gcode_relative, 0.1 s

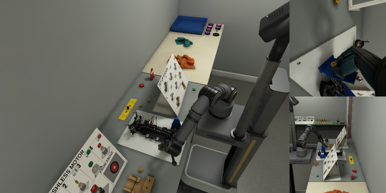R 305 340 50, -22 -58 -78, 97 -1 -26, 5, tips 12 27 103, 14 52 105, 5 36 57. Base. Camera 133 944 1066, 32 -66 -68, -92 -39 -6

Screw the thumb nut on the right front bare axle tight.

G91 G1 X-1.6 Y0.1 Z-1.3 A0.1 B-10.1 C-0.1 S0.0
